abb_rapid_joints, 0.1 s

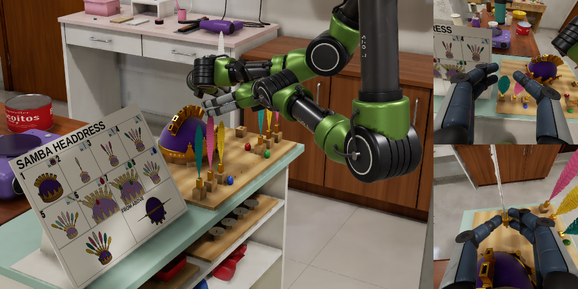R joints -1 20 61 -65 -53 -164, 623 -408 168, -11 -82 -57, -99 14 -1, 9, tips 0 -13 145, 12 12 146, -12 12 147. L joints -40 -19 116 18 -27 87, 477 -38 275, 91 -9 -41, -10 -99 0, 24, tips 0 21 146, 12 -20 147, -12 -20 147. Torso joints 744. Base. Camera -159 1366 816, 38 -84 -39, -91 -41 0
T_ROB_R: MoveAbsJ [-0.6,19.9,61.1,-64.8,-52.6,-164.1], vmax, fine, tool0;
T_ROB_R: g_MoveTo 8.5;
T_ROB_R: Set_thumb [0.0,-13.4,144.9];
T_ROB_R: Set_index [11.5,11.9,146.4];
T_ROB_R: Set_middle [-11.5,12.5,146.6];
T_ROB_L: MoveAbsJ [-40.0,-18.8,116.4,18.0,-27.2,87.0], vmax, fine, tool0;
T_ROB_L: g_MoveTo 24.3;
T_ROB_L: Set_thumb [0.0,21.0,145.6];
T_ROB_L: Set_index [11.5,-20.4,146.9];
T_ROB_L: Set_middle [-11.5,-20.4,146.9];
Set_torso [743.9];
Set_base [0.0,0.0,0.0];

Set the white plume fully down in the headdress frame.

T_ROB_R: MoveAbsJ [-6.3,23.6,61.3,-63.5,-59.1,-165.6], vmax, fine, tool0;
T_ROB_R: g_MoveTo 0.0;
T_ROB_R: Set_thumb [0.0,-9.3,143.4];
T_ROB_R: Set_index [11.5,8.8,145.2];
T_ROB_R: Set_middle [-11.5,8.1,145.1];
T_ROB_L: g_MoveTo 24.2;
T_ROB_L: Set_thumb [0.0,21.8,145.8];
T_ROB_L: Set_index [11.5,-20.3,147.0];
T_ROB_L: Set_middle [-11.5,-20.3,147.0];
